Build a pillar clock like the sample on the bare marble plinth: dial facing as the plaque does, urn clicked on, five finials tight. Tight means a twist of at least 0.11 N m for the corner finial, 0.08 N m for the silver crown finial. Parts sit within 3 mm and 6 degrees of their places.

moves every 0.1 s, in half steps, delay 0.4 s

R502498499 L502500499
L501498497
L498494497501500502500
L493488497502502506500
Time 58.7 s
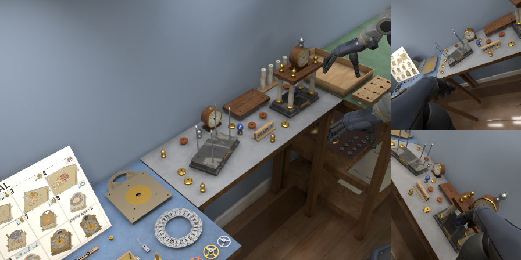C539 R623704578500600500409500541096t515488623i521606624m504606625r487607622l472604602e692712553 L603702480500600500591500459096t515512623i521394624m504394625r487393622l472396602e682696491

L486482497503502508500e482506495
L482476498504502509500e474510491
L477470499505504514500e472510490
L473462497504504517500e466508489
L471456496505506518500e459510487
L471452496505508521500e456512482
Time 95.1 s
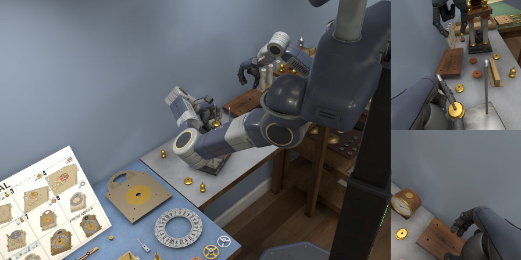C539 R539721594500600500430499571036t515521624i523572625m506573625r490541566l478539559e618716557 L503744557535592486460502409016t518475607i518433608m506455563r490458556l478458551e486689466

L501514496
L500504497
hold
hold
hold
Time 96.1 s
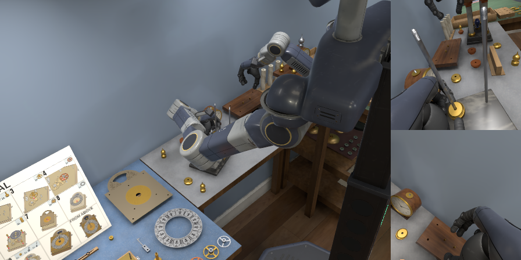C539 R539721594500600500430499571036t515521624i523572625m506573625r490541566l478539559e618716557 L503756557535593486460502409016t518475606i518433608m506455563r490458556l478458551e489693468

R557464579500520500500e519472538 L499466499500494500500t498506500i499493499m500501503r500501502l500501501
R563466579501520499500e520472534 L494446500500484500500t499503499i499495499m500501507r500503503l501503503
R569470576501518499500e521474527 L492430500497474500500m500502507r500501506l501502505
R573474571500518500500e523476520 L492420500497468500500i499500500m500501507r500501504
R576476569500520500500e523478517 L491416497497466500500i500501500m500500505r500500503l500500502
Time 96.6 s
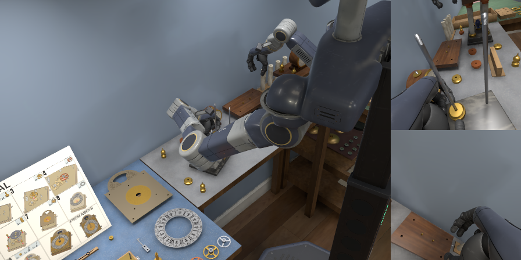C539 R551714611500600499440501580036t515521624i523572625m506573625r490541566l478539559e622711564 L503754557535593487461502408022t518478607i517429608m506455563r490458556l478458551e489693468

R580478567501520499500e523478514 L497418494497464500500t499500500r500500502l500500502
R581482566503518500500e523480511 L501422493499464499500r500500502
R577486559501516501500e523482508 L504428493499464499500m500500501r500500502
R570488552501516501500 L508434494497464500500r500500502l500500502
R554488539503512500500 L513446501497464500500r500500502e483470495
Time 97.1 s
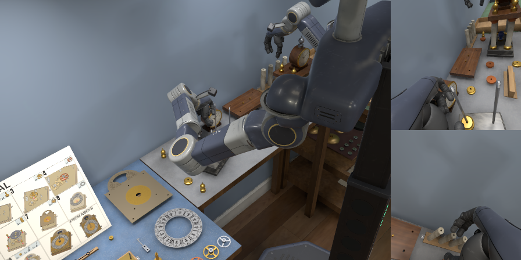C539 R570707632500600499456501590036t515521624i523572625m506573625r490541566l478539559e628705570 L500734558537593495487499401025t517481606i516425608m506457573r490460562l479461556e482689459

R538492526501508499500 L514460508499464499500e489474506
R519496513501506499500 L517472520500464500500l501500501e496482518
R506498503 L520486528500464500500e502488533
L523500534500464500500
L526508537500462500500
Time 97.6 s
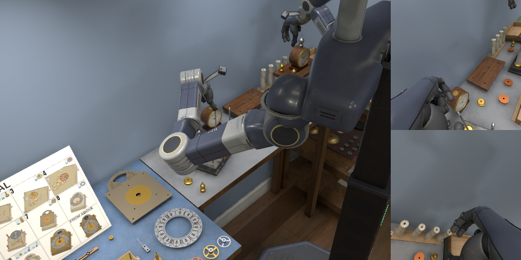C539 R589704647500600500468500595036t515521624i523572625m506573625r490541566l478539559e634700573 L502716558537593506521498402025t516481606i517426608m506457574r490460565l478461559e477681453

L529516536500462500500
L530524535500464503500
L530530532500464503500
L530532529501464501500e534514553
L530536524503464503500e536512552
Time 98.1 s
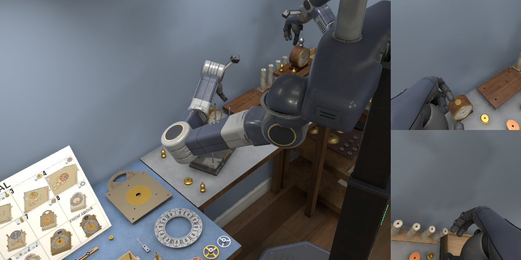C539 R590704648500600500470500596036t515521624i523572625m506573625r490541566l478539559e634699573 L508715568532593518554497416025t516481606i517426608m506457574r490460566l479461559e478679461

L530540518501462504500
L528544511501462501500
L527544507503464503500
L521548501503464503500
L518552496504464501500
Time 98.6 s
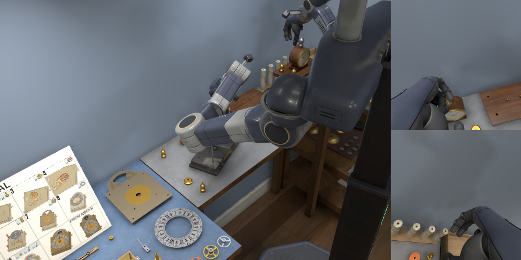C539 R590704648500600500470500596036t515521624i523572625m506573625r490541566l478539559e634699573 L516725577522593528579499439025t516481606i517426608m506457574r490460566l479461559e487683476

L513554493506464500500e543520522
L508556491506464500500e541516521
L503558494506464500500e544518521
L499558499506464500500e548516522
L493556501506468500500e548512525
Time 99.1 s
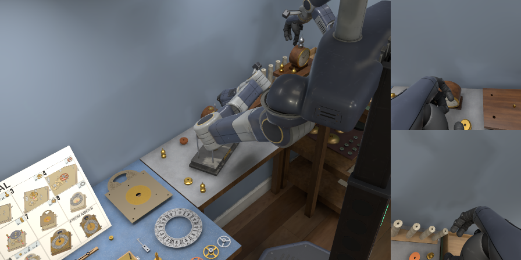C539 R590704648500600500470500596036t515521624i523572625m506573625r490541566l478539559e634699573 L522738579510593536595502470025t516481606i517426608m506457574r490460566l479461559e499690485

L490554504503472500500
L493546504503480500500
L496536501503488500500
L496520499
L499504496500498500500
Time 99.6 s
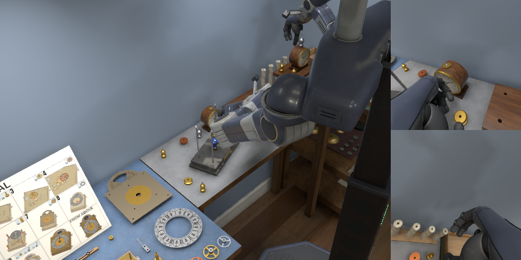C539 R590704648500600500470500596036t515521624i523572625m506573625r490541566l478539559e634699573 L520755580497591541600502502025t516481606i517426608m506457574r490460566l479461559e511695491

L500498497
L501498499
hold
hold
hold
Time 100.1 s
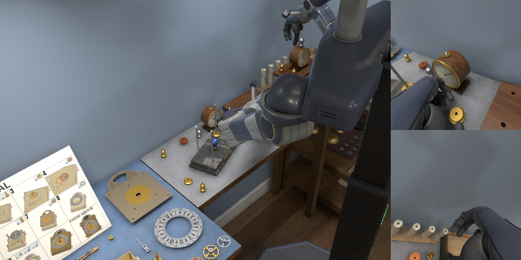C539 R590704648500600500470500596036t515521624i523572625m506573625r490541566l478539559e634699573 L519761580494591542599502511025t516481606i517426608m506457574r490460566l479461559e518696493

R500496494
hold
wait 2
L503506497
L503514497499500499500
L501516496
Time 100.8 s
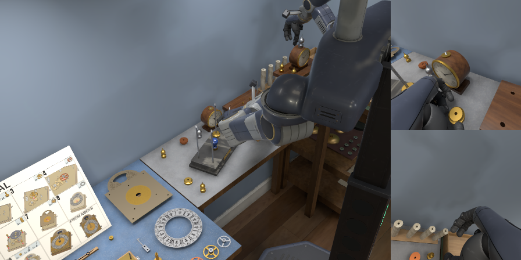C539 R590703648500600500470500596036t515521624i523572625m506573625r490541566l478539559e634699573 L519761581494591542599502511025t516481606i517426608m506457574r490460566l479461559e518696494

L500514497
L500508497
Lt502500500
hold
hold
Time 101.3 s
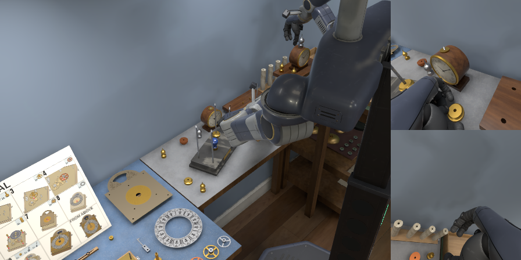C539 R590703648500600500470500596036t515521624i523572625m506573625r490541566l478539559e634699573 L520764580494591541599502511025t516481606i517426608m506457574r490460566l479461559e519696494

Lt499496500i500505500
R500498497 L501500499
Li500505500
Li501505500
Lt500498501i501505500
Lt500497501i500502500
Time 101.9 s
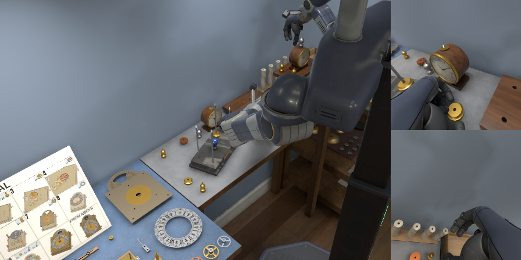C539 R590703648500600500470500595036t515521624i523572625m506573625r490541566l478539559e634699573 L520765580494591541599502510022t518479606i517428607m506457574r490460566l479461559e520696494

Lt500499500
Lt500496499i501504498m500500498r500500498l500500498
Lt499494498i501507497m500500497r500500497
Lt499494498i501507497m500500497l501500497
L499492496t499493498i501509497m500500497r500500497
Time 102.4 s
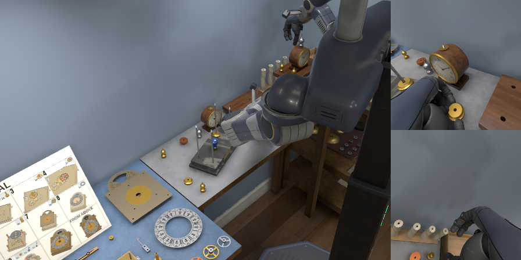C539 R590703648500600500470500596036t515521624i523572625m506573625r490541566l478539559e634699573 L520765580494591541599501510017t517477606i517433608m506457574r490460566l479461559e520696494

L500476494501502501500t500493498m500500497r500500497l501500498
L506452494501510501500t500495499i501507498m500500497r500500497l500500498
L511432491500520500500t500498498i501505498m500500497r500500497l500500498e455488486
L513416490500528500500t500497498m500500497l500500498e445482485
L511406491499532501500t500496498i501506498m500500497r500499498l500499498
